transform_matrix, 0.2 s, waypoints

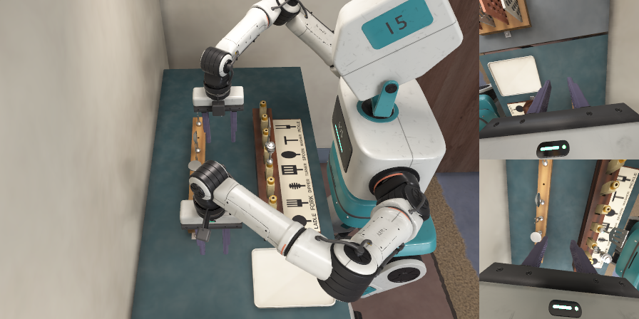R 462 -72 204, -1 0 -100, -100 0 1, 58. L 480 270 179, 0 0 -100, 100 0 0, 43. Base. Camera 438 804 1106, -2 -66 -75, -100 3 0
right matrix: 0.001 -1.000 -0.012 0.462 -1.000 -0.001 -0.003 -0.072 0.003 0.012 -1.000 0.204; gripper: 0.058
left matrix: 0.004 1.000 0.004 0.480 1.000 -0.004 -0.001 0.270 -0.001 0.004 -1.000 0.179; gripper: 0.043
base: 0.000 0.000 0.000

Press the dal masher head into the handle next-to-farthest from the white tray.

right matrix: 0.001 -1.000 0.000 0.513 -1.000 -0.001 -0.001 -0.053 0.001 0.000 -1.000 0.174; gripper: 0.059
left matrix: -0.007 1.000 0.000 0.480 1.000 0.007 0.010 0.270 0.010 0.000 -1.000 0.179
base: -0.001 0.000 0.000
